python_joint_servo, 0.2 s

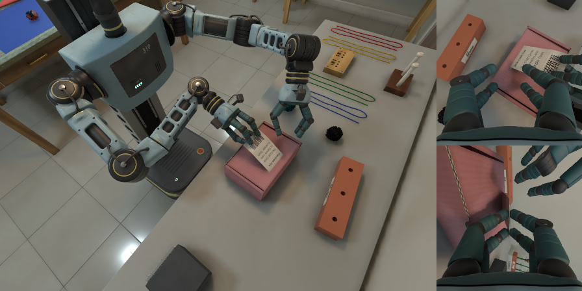R joints 69 15 -79 110 -1 -99 80, 560 4 133, 95 -8 -31, 31 -1 95, 0, tips 19 -7 131, 19 8 131, -19 7 131, -19 -7 130. L joints 80 26 -57 68 -92 77 -116, 642 73 152, 29 -57 -77, -89 -46 1, 40, tips 18 28 131, 19 -28 131, -19 -28 131, -19 28 131. Torso joints 554. Base. Camera 719 -317 688, -35 37 -86, 80 59 -7
right.servo_j([1.199, 0.259, -1.373, 1.913, -0.025, -1.725, 1.389])
right.gripper.move(0.000)
right.move_thumb(0.019, -0.007, 0.131)
right.move_index(0.019, 0.008, 0.131)
right.move_middle(-0.019, 0.007, 0.131)
right.move_ring(-0.019, -0.007, 0.130)
left.servo_j([1.404, 0.461, -0.991, 1.180, -1.608, 1.340, -2.030])
left.gripper.move(0.040)
left.move_thumb(0.018, 0.028, 0.131)
left.move_index(0.019, -0.028, 0.131)
left.move_middle(-0.019, -0.028, 0.131)
left.move_ring(-0.019, 0.028, 0.131)
torso.move(0.554)
base.move(0.000, 0.000, 0.000)

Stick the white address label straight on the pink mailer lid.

right.servo_j([1.179, 0.246, -1.335, 1.888, 0.056, -1.719, 1.361])
right.move_thumb(0.019, -0.004, 0.130)
right.move_index(0.019, 0.005, 0.130)
right.move_middle(-0.019, 0.005, 0.129)
right.move_ring(-0.019, -0.005, 0.129)
left.move_index(0.019, -0.027, 0.131)
left.move_ring(-0.019, 0.027, 0.131)
